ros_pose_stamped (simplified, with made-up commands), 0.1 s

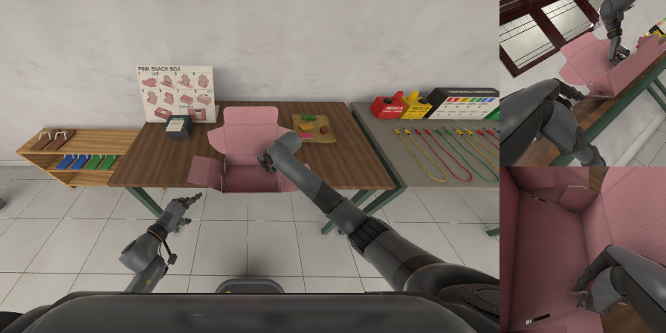R 594 -87 811, -1 -24 -97, 64 74 -19, 0, tips 9 33 123, 23 43 122, 6 45 64, -14 43 55. L 411 223 808, 61 -28 -74, -68 31 -67, 70, tips 17 13 122, 29 -103 124, 6 -43 75, -13 -40 67. Base. Head 0 52. Camera 121 0 1425, 62 0 -78, 0 -100 0
right_pose: {position: {x: 0.5942, y: -0.0867, z: 0.8113}, orientation: {x: 0.339, y: 0.933, z: -0.114, w: 0.035}}
right_gripper: {position: 0.0000}
right_thumb: {thumb_x: 0.0087, thumb_y: 0.0328, thumb_z: 0.1229}
right_index: {index_x: 0.0231, index_y: 0.0428, index_z: 0.1220}
right_middle: {middle_x: 0.0056, middle_y: 0.0452, middle_z: 0.0637}
right_ring: {ring_x: -0.0136, ring_y: 0.0430, ring_z: 0.0549}
left_pose: {position: {x: 0.4114, y: 0.2230, z: 0.8081}, orientation: {x: -0.506, y: 0.785, z: -0.301, w: 0.193}}
left_gripper: {position: 0.0697}
left_thumb: {thumb_x: 0.0167, thumb_y: 0.0127, thumb_z: 0.1219}
left_index: {index_x: 0.0288, index_y: -0.1035, index_z: 0.1244}
left_middle: {middle_x: 0.0056, middle_y: -0.0434, middle_z: 0.0750}
left_ring: {ring_x: -0.0131, ring_y: -0.0402, ring_z: 0.0670}
base: {forward: 0.0000, left: 0.0000, turn_left: 0.000}
head: {pan: 0.000, tilt: 0.899}

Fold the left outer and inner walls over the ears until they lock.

right_pose: {position: {x: 0.5916, y: -0.0894, z: 0.7943}, orientation: {x: 0.341, y: 0.933, z: -0.116, w: 0.012}}
right_thumb: {thumb_x: 0.0188, thumb_y: 0.0565, thumb_z: 0.1155}
right_index: {index_x: 0.0227, index_y: 0.0296, index_z: 0.1147}
right_middle: {middle_x: 0.0056, middle_y: 0.0452, middle_z: 0.0638}
right_ring: {ring_x: -0.0133, ring_y: 0.0417, ring_z: 0.0568}
left_pose: {position: {x: 0.4137, y: 0.2229, z: 0.8067}, orientation: {x: -0.506, y: 0.785, z: -0.300, w: 0.192}}
left_gripper: {position: 0.0695}
left_thumb: {thumb_x: 0.0171, thumb_y: 0.0128, thumb_z: 0.1221}
left_index: {index_x: 0.0291, index_y: -0.1055, index_z: 0.1241}
left_middle: {middle_x: 0.0056, middle_y: -0.0434, middle_z: 0.0751}
left_ring: {ring_x: -0.0130, ring_y: -0.0397, ring_z: 0.0661}
